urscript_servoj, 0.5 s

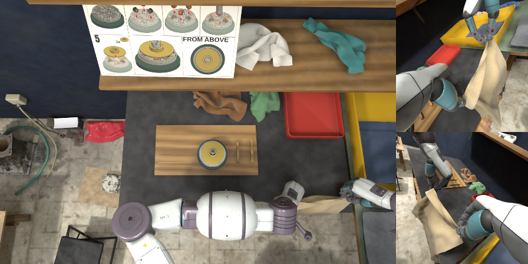R joints 75 57 -50 122 74 -73 8, 598 -161 151, -13 -2 -99, 65 76 -10, 0, tips 25 55 153, 30 75 154, 6 62 154. L joints 90 50 -80 133 47 -74 62, 549 57 101, -13 -3 -99, -92 39 11, 0, tips 18 -49 153, 31 -63 155, 6 -59 153. Torso joints 452. Base. Camera 458 383 1209, 25 5 -97, 19 -98 0
servoj([1.3116, 0.9890, -0.8810, 2.1362, 1.2970, -1.2675, 0.1472]) # right
rq_move(255) # right
set_thumb([0.025, 0.055, 0.153]) # right
set_index([0.030, 0.075, 0.154]) # right
set_middle([0.006, 0.062, 0.154]) # right
servoj([1.5710, 0.8764, -1.3880, 2.3162, 0.8150, -1.2994, 1.0757]) # left
rq_move(255) # left
set_thumb([0.018, -0.049, 0.153]) # left
set_index([0.031, -0.063, 0.155]) # left
set_middle([0.006, -0.059, 0.153]) # left
set_torso([0.452])
set_base([0.000, 0.000, 0.0000])

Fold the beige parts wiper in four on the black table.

servoj([1.3254, 0.9068, -0.9014, 2.0139, 1.2365, -1.2308, 0.0798]) # right
set_thumb([0.023, 0.069, 0.147]) # right
set_index([0.030, 0.068, 0.151]) # right
set_middle([0.007, 0.057, 0.151]) # right
servoj([1.5649, 0.8657, -1.3922, 2.2227, 0.7630, -1.2487, 1.0346]) # left
set_thumb([0.023, -0.068, 0.146]) # left
set_index([0.029, -0.048, 0.149]) # left
set_middle([0.006, -0.057, 0.152]) # left
